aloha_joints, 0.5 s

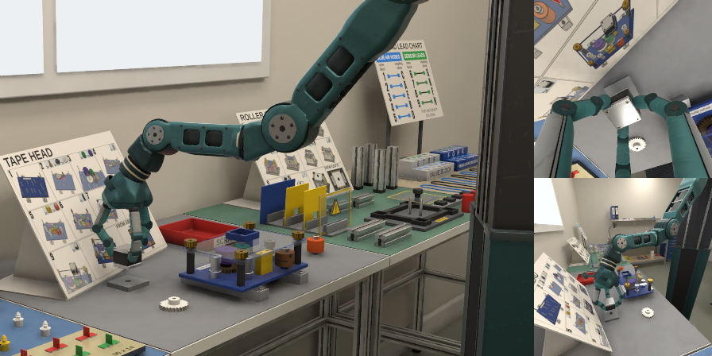R joints 17 31 58 14 -51 157, 597 -132 922, 0 0 -100, -100 -1 0, 40, tips 0 -29 151, 22 13 150, -26 15 151. Torso joints 835. Base. Camera 201 1552 1401, 7 -98 -19, -100 -8 3
[0.290, 0.535, 1.016, 0.252, -0.891, 2.746, 0.27, 0.000, -0.029, 0.151, 0.022, 0.013, 0.150, -0.026, 0.015, 0.151, 0.835, 0.000, 0.000, 0.000]

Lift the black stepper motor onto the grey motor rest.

[0.294, 0.559, 0.864, 0.288, -0.766, 2.693, 0.17, -0.001, 0.000, 0.136, -0.006, -0.002, 0.133, 0.009, -0.010, 0.125, 0.835, 0.000, 0.000, 0.000]
